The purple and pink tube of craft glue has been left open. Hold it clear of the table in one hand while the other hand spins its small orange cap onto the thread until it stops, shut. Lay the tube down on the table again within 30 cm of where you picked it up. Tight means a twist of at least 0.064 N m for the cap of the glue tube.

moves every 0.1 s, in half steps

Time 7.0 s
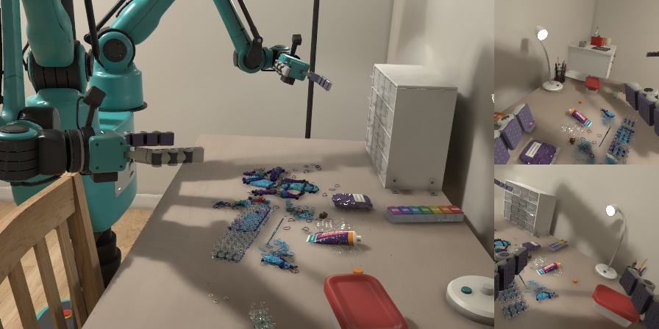C520 R477558447588509547548492412116e411475466 L543555586524509403409467474116e466476631

R499496503500500500476 L499498503500500500482
R508502505486498497500 L497502492505500485500
R525510510467496491460 L497510475517500464464
R549520516439492484467 L497520452533502433500
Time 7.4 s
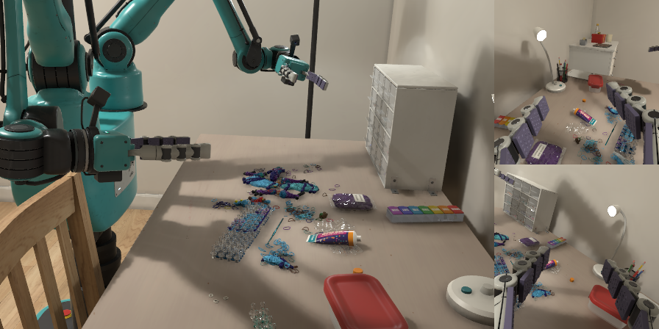C520 R480559448587511547548483414069e412474466 L543556584525511404406478473079e466476630

R570530523411486479468 L499530432548506405478
R582536527393480475500 L498536420559512387500
R588538530382474475500 L499540415566516378500
R588538530380468476500 L499540415570520376500
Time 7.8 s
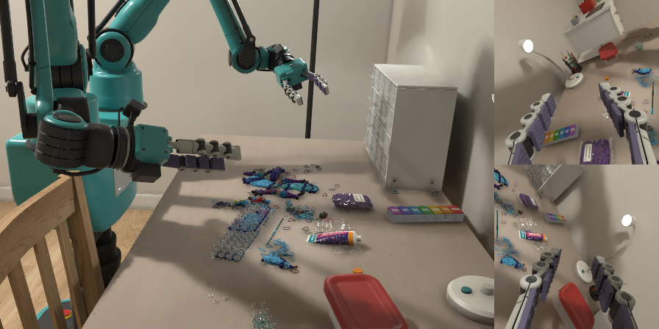C520 R493566451585526546551434444044e419472471 L543562571530524408412543482061e464473623

R585538528381464478500 L497538418574524377500
R582536527382458480500 L496538420577530380500
R578536527384452481500 L497536422581536383500
R578534527388444484500 L496534425582542387500
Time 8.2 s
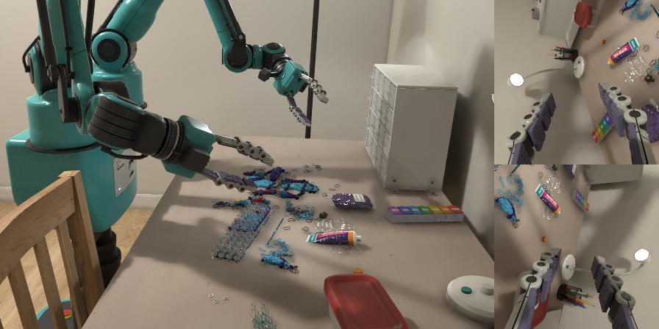C520 R506572456578546543547412508044e426469479 L543569558537539416458588523061e461469614

R575534526390440485500 L497532429583546389500
R573532524393434486500 L496532431584552392500
R570530523395428487500 L499530432585556396500
R568530524398424490500 L497530435585562401500
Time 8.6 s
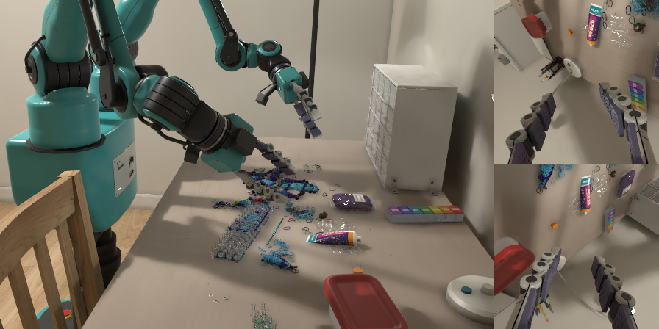C520 R518578459567564537526433569044e431467486 L543574546542553426522573565061e457467606

R568528524403418491500 L498528437586566404500
R566528523408414493500 L497528439587572406500
R566528523412410494500 L497526439588576410500
R565528521418406496500 L498526441588580414500
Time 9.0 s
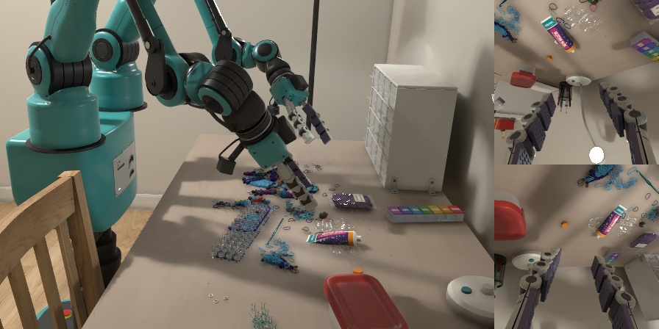C520 R529584463554579530482476595044e437467491 L543580536545564438574513566061e454466598

R565528521421402499500 L499526441588582421500
R565528521426398502500 L498528443588584425500
R563530521430394502500 L500528442589588429500
R563532521436392505500 L500530442590592431500
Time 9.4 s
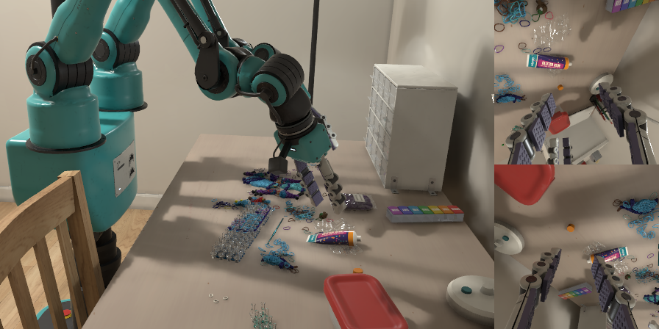C520 R540589465538590521432511573044e446470495 L543585527547573450588455518061e453467591

R561536522441390507500 L500532442590594437500
R559540521446386509500 L502536442589596442500
R556544520453384511500 L503540444591598447500
R554550519458382513500 L505548445591602452500
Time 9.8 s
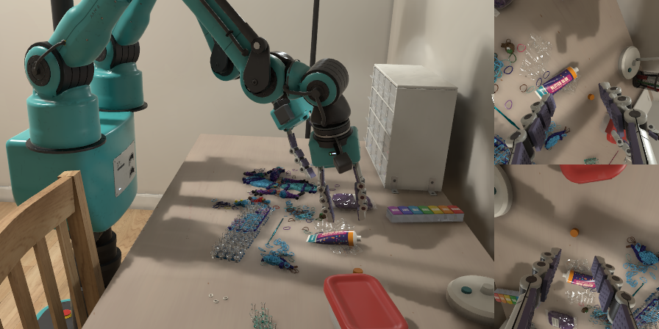C520 R550596468522597513403520513044e456477497 L544591517548579463560439448061e454471582

R549558516462382514500 L510554445590604456500
R542568515468380516500 L516568450590606461500
R535578513472380517500 L522584456592606466500
R528578511476388517500 L525588463584598473500
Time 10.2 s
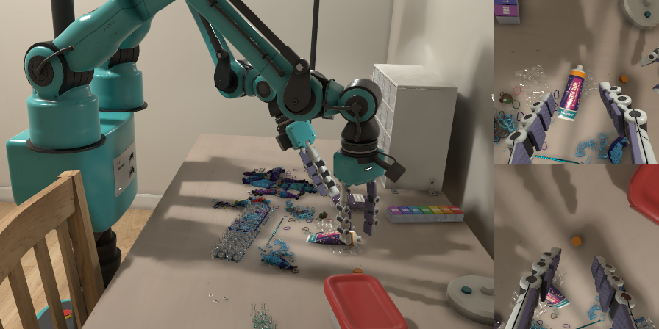C520 R557608470507600505415509448044e468489499 L547603509548585477504472404061e458480572

R521568509484404514500 L523582470572584480500
R513548506490432512500 L517558483551560488500
L507530491527536492500
R501506504497484503500 L502510499
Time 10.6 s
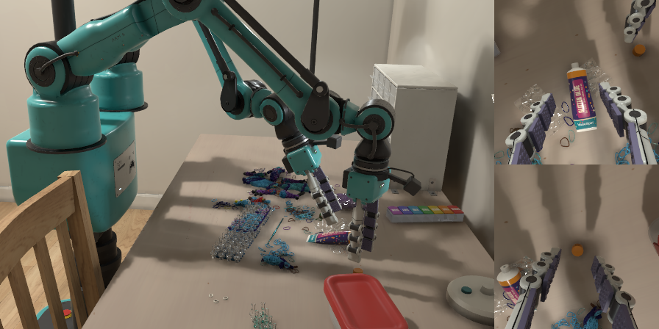C520 R559616471500600500439500420044e474499500 L550613506548586485470499404062e463491565

R499498503
L499498503500500500500
hold
hold
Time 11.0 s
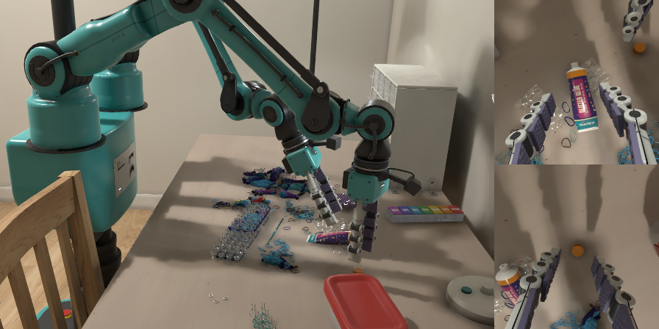C520 R559616471500600500440500420044e475499500 L550613506548586485470500405061e463491565

hold
hold
R497494503 L499494503
R497492503 L497492503
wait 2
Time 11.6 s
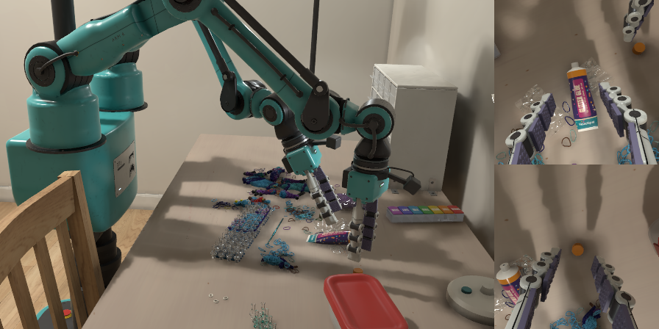C520 R559615471500600500440500420044e474499500 L550612506548586485470500405061e463491565

hold
hold
R498506501500500500496 L506508498500500500497
R498518501500500500490 L511520496500500500491
R498534501 L523538492
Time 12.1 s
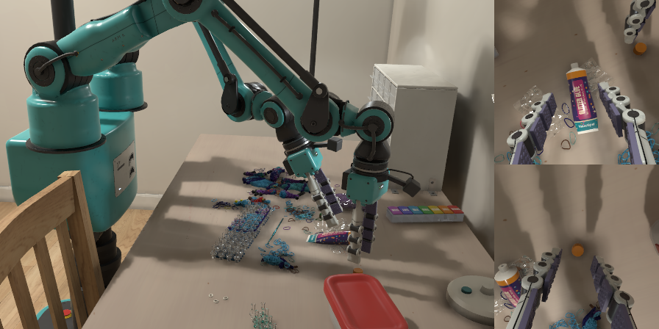C520 R559617471500600500440500420036e475500500 L551614505548586485470500405053e464492564

R497544499499500498490 L527550488502502499490
R496542500 L527552488
R496534501 L524546491
R496524501500500500500 L519534495500500500500
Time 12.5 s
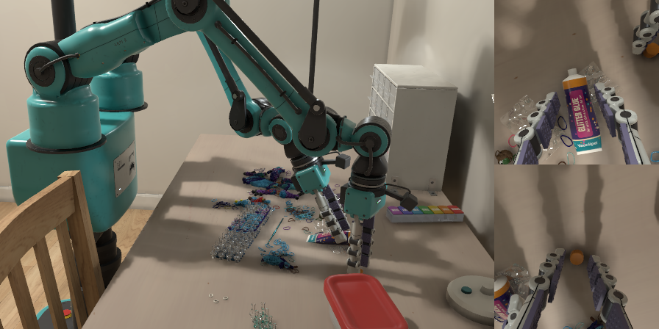C520 R559624471500600500440500420032e477504499 L555623503548587485469501405049e468501562

R499516503 L514524497
hold
L502506499
hold
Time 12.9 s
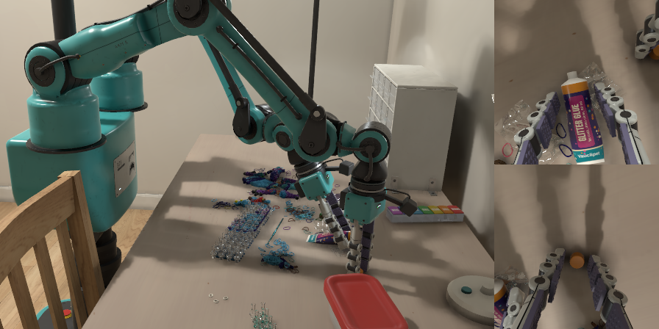C520 R559626471500600500440500420032e477506499 L557626503548587485469501405049e469504561

R498496501500500500482 L498498501498500501479
hold
hold
hold
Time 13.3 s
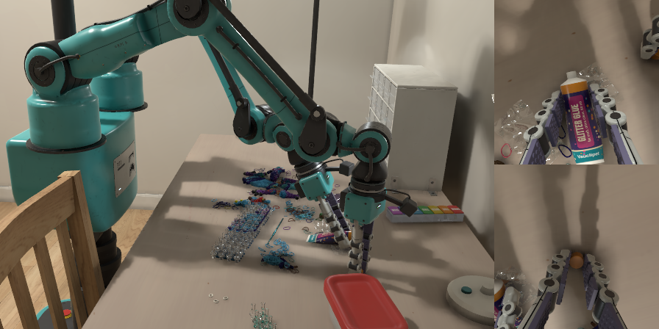C520 R559626471500600500440500420018e477506499 L557626503547587485469500405035e469504561

R499496503
hold
R499496503500500500495 L499496503499500498490
hold
hold
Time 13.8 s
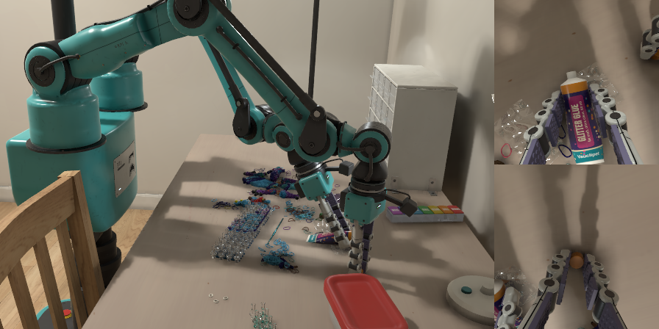C520 R559626471500600500440500420018e477506499 L557626503548587484469500405035e469504561

hold
hold
L498496501
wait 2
R497470503 L497472503501498497500
R498438507503500501500 L498446507500496494500
R497394510 L496408512500492483500
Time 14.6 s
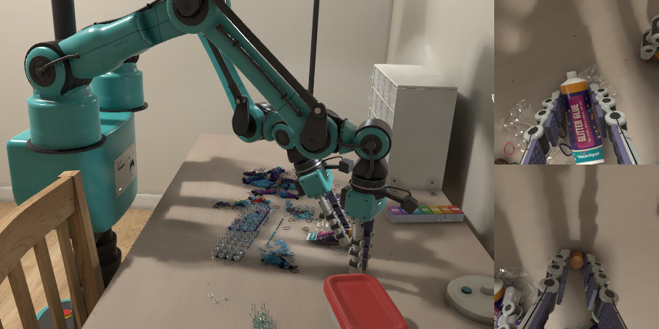C520 R559623471500600500440500420018e477504499 L557623503549586485470501405035e468502561

R499364513503500503500 L496382518502488470500
R499344513503498503500 L494368525509486443500
R500338517505498502500 L497368531516486417500
R498336524506496504500 L497378531524486397500
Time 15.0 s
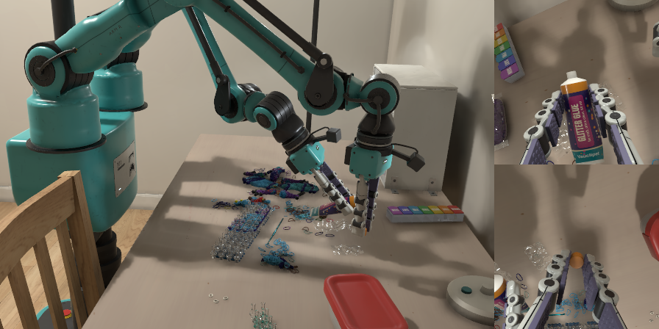C520 R559601473498600502441501419018e470492501 L557605507569572492478510403035e460491562

R499338537507496506500 L496386529529484389500
R501342555509494507500 L493390528525478382500
R504348575512490508500 L490392529518474380500
R505360600514486510500 L487398528504474390500
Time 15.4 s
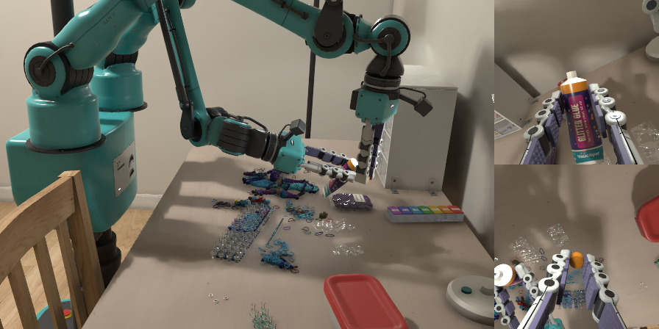C520 R559576480494600507443502418018e465483505 L557588512598520508501531405035e457500552

R506374619517484511500 L486410524496478408500
R507388636519482510500 L487438517492486437500
R506406638519482510500
R500448621516482509500
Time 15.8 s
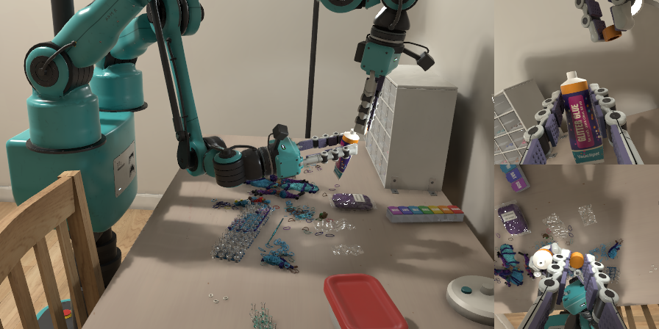C520 R560558499488598515451507413018e464480512 L555577514597480517521524405035e459512547

R495490596513486506500 L497494503
R492522560 L497496503499500498500
R492530535505496502500
R494524517503498501500
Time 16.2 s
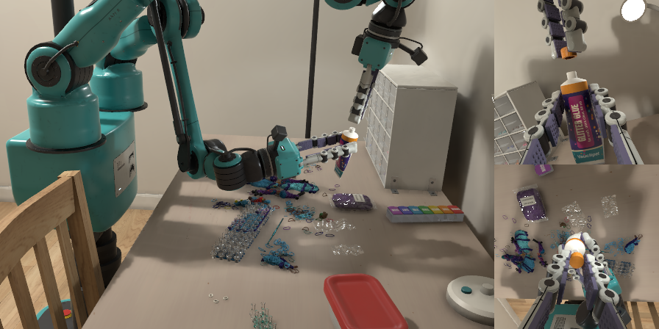C520 R560558511484597519456510411018e465480515 L555576514596478517522523405035e459513547

hold
L499496503
hold
hold
R499500503
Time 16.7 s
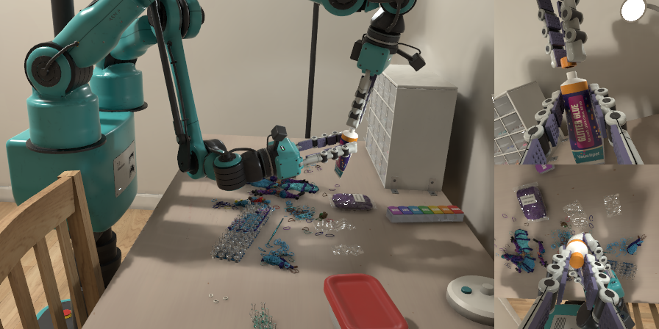C520 R559560512483597520456511411018e465481515 L555576515596478517522523405035e459513547

R499502503
R499504503
R497504503
R497504503
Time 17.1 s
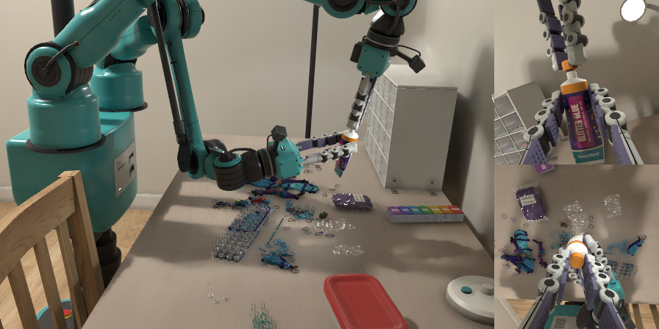C520 R560562512483597520456511411018e465481515 L555576514596478517522523405035e459513547

R497504503
R497504503
R497504503
R497502503
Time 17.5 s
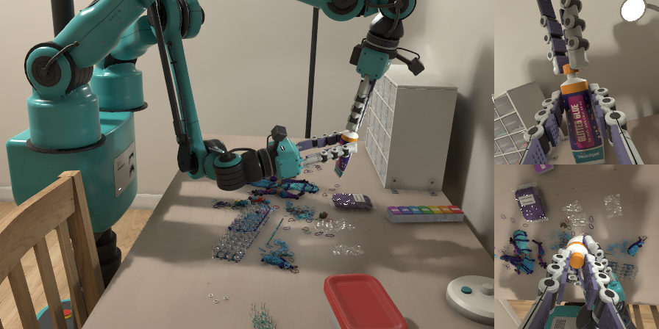C520 R559563512483597520456511411018e466481515 L555576514596478517522523405035e459513547

R497500503
hold
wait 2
R497498503
R497500503498506501500
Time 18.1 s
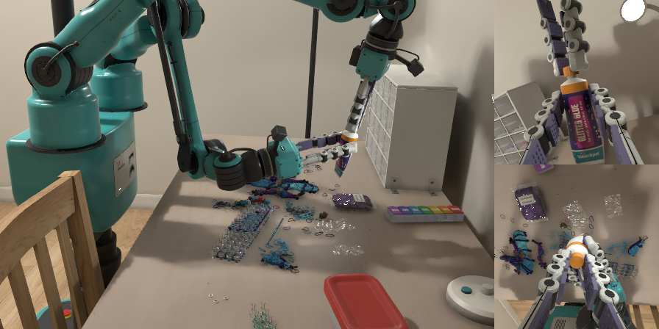C520 R559563512483597520456511411018e466481515 L555576514596478517522523405035e459513547

R497500503492542507500
R497500503485584516500
R499498503479618525500
R499498503478634527500
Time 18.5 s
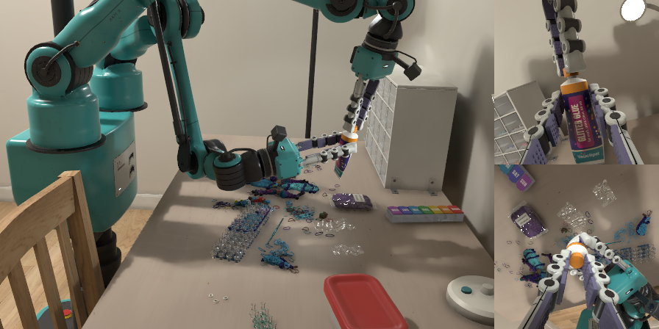C520 R559563512483597519422499438018e465481515 L555576515596478517522523405035e459513547

R499498503476638528500
R499498503476640528500
R497498503476640528500
R499498503476640528500
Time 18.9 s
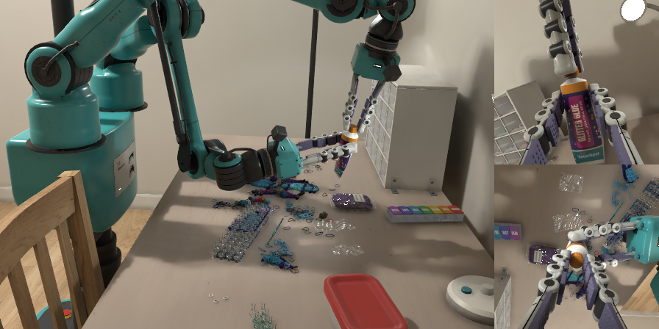C520 R559564513484597520402481511018e466481515 L555576515596478517522523405035e459513547

R499498503476640528500
R499498503476640528500
R499498503476640528500
R499498503476640528500
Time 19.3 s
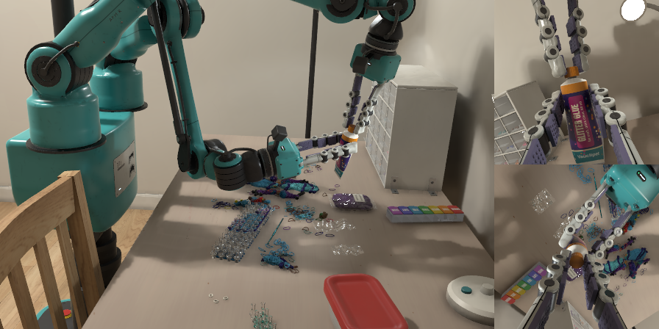C520 R559564513483597520442474577018e466481515 L555576515596478517522523405035e459513547

R499498503476640528500
R499498503476640528500
R499498503476640528500
R499498503476640528500
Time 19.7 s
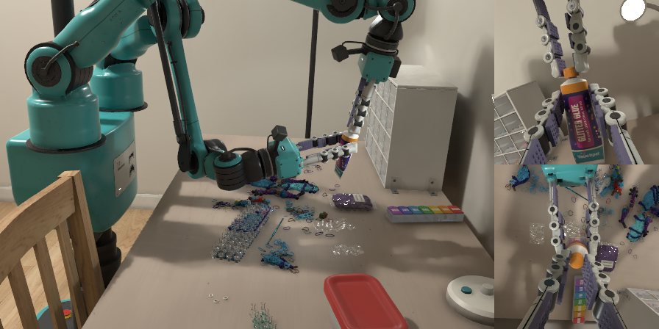C520 R559564513483597520516483597018e466481515 L555576515596478517522523405035e459513547

R498498501476640528500
R498498501476640528500
R498498501476640528500
R498498501476640528500
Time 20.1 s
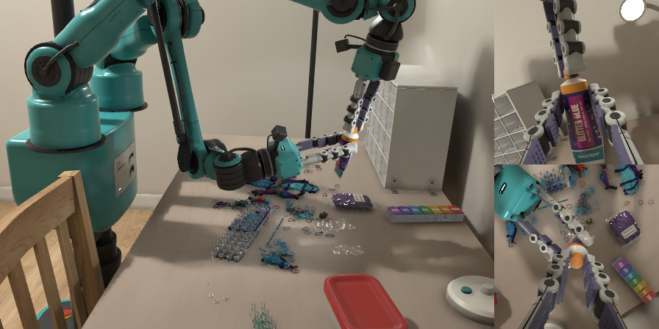C520 R559564512483597520581502559018e466481515 L555576514596478517522524405035e459513547

R499498503476640528500
R497498503476640528500
R497498503476640528500
R496498501476640528500
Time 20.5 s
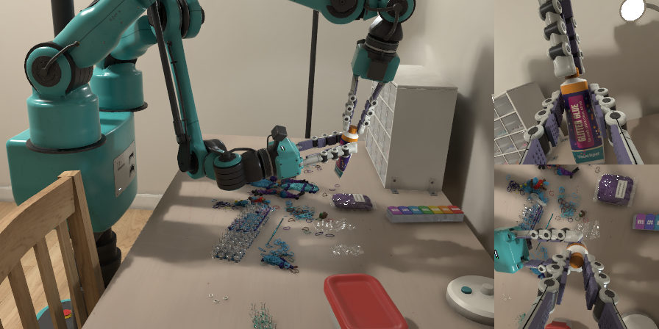C520 R559564513483597520597520485018e466481515 L555576514596478517522524405035e459513547

R496498501476640528500
R498498501476640528500
R499498503474640529500
R499498503475634526500
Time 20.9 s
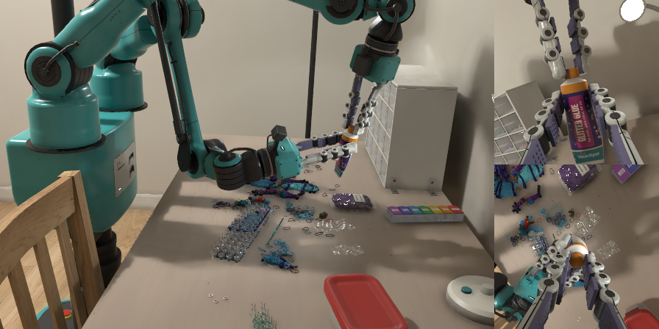C520 R559564512483597520554526420019e466481515 L555576514596478517522523405035e459513547

R499496503482598520500
hold
hold
hold
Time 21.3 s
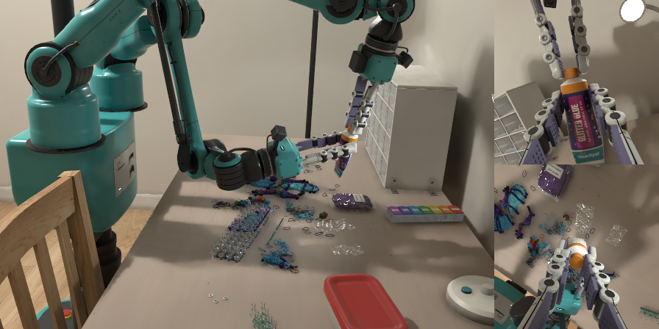C520 R559564513484597520524523406018e466481515 L555576514596478517522523405035e459513547

hold
hold
R497498503500502500527
hold
hold
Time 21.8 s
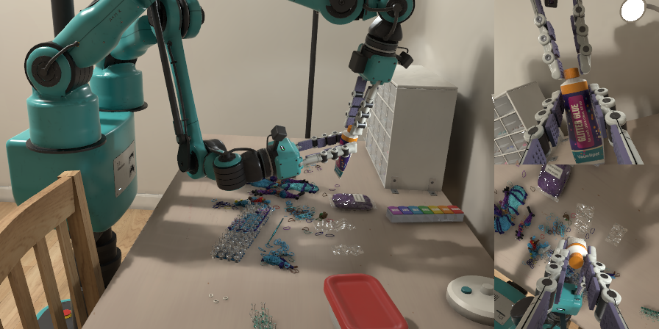C520 R559564513484597520523523406030e466481515 L555576515596478517522523405035e459513547

hold
hold
hold
R500484500
R502466495
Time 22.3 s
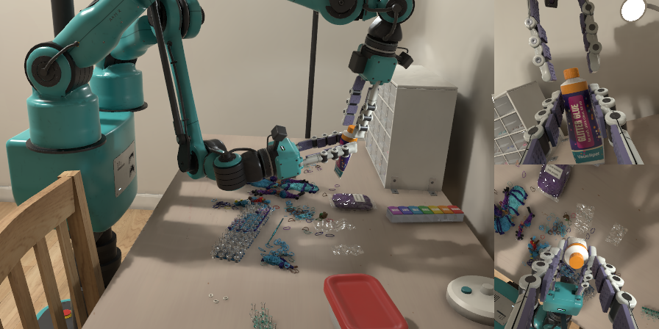C520 R559564513484597520523523405045e466481515 L555576515596478517522523405035e459513547

R501442480497502499500
R493424458493508494500
R476422430490514489500 L507506502501502508500
R455434401487518481500 L523520500505502524500
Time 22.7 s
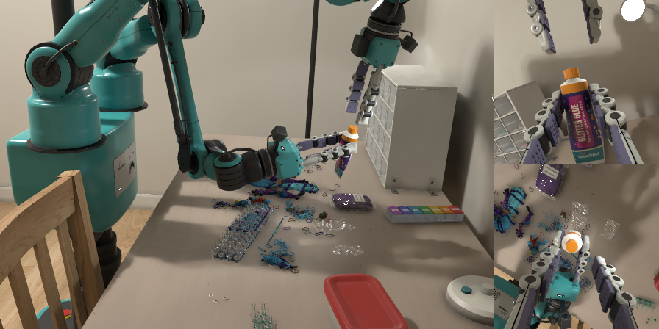C520 R559556508485597518521521405045e462478514 L555576514596478517522523405035e459513547

R441448381484522478500 L544542499503504548500
R431460370482524475500 L563560496498508569500
R428464367482528475500 L569572496489512585500
R427468365481528473500 L568574494478512591500
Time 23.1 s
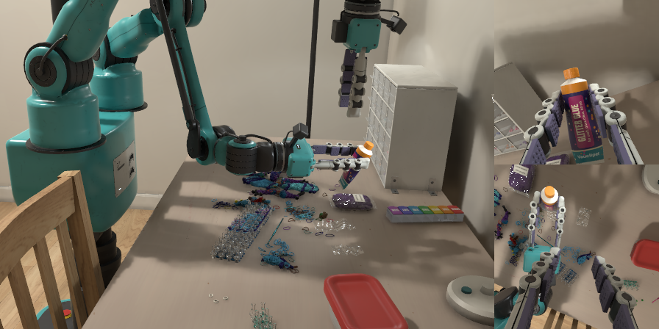C520 R549547487501599510510510401045e447466511 L564586514598509515511529405035e461506552

R431470376482528475500 L566574493469510595500
R442474394485524478500 L563574492462504593500
R457480424490518484500 L563580492463502590500
R473488457 L563590492468502586500
